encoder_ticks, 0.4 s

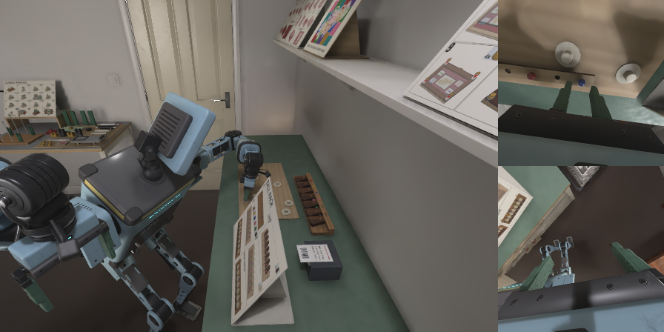R joints 33 136 30 91 140 -109 23, 376 -381 385, 0 0 -100, 0 -100 0, 110. L joints 112 88 -71 134 -75 99 73, 316 368 50, -18 -7 -98, 42 -91 -2, 34. Torso joints 308. Base. Camera 794 -489 793, -41 76 -51, 88 47 0
2423,3591,2390,3084,3638,805,2311,110,3319,3048,1238,3578,1193,3180,2880,34,308,0,0,2048

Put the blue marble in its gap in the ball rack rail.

2423,3591,2390,3084,3638,805,2311,110,3288,3056,1219,3584,1155,3139,2868,34,308,0,0,2048
